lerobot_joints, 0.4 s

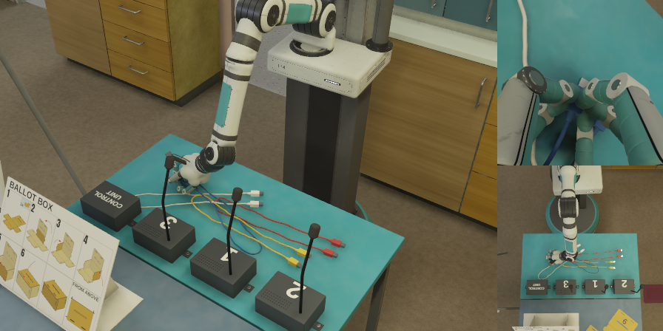R joints 1 60 98 113 -49 78, 565 -184 808, -4 -69 -72, -93 28 -22, 11, tips 0 -13 140, 6 -3 136, 7 9 138, -4 15 140, -13 -11 141. Torso joints 741. Base. Camera 1689 801 2053, -65 -42 -63, -54 84 -1
{"j1.pos": 1.3, "j2.pos": 59.9, "j3.pos": 98.0, "j4.pos": 113.2, "j5.pos": -48.6, "j6.pos": 78.2, "grip.pos": 7, "thumb_x.pos": 0.0, "thumb_y.pos": -13.3, "thumb_z.pos": 139.8, "index_x.pos": 5.8, "index_y.pos": -2.8, "index_z.pos": 136.3, "middle_x.pos": 7.2, "middle_y.pos": 8.9, "middle_z.pos": 138.4, "ring_x.pos": -3.6, "ring_y.pos": 14.8, "ring_z.pos": 140.3, "little_x.pos": -12.8, "little_y.pos": -10.9, "little_z.pos": 140.6, "t1.pos": 740.8, "forward.pos": 0.0, "left.pos": 0.0, "turn_left.pos": 0.0}

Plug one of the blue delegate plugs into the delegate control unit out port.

{"j1.pos": 1.4, "j2.pos": 58.5, "j3.pos": 98.8, "j4.pos": 113.6, "j5.pos": -48.8, "j6.pos": 77.5, "grip.pos": 0, "thumb_x.pos": 0.0, "thumb_y.pos": -9.0, "thumb_z.pos": 137.5, "index_x.pos": 1.3, "index_y.pos": -0.6, "index_z.pos": 132.8, "middle_x.pos": 1.3, "middle_y.pos": 1.3, "middle_z.pos": 132.7, "ring_x.pos": -1.0, "ring_y.pos": 1.0, "ring_z.pos": 131.5, "little_x.pos": -1.2, "little_y.pos": 0.8, "little_z.pos": 131.9, "t1.pos": 740.9, "forward.pos": 0.0, "left.pos": 0.2, "turn_left.pos": 0.0}
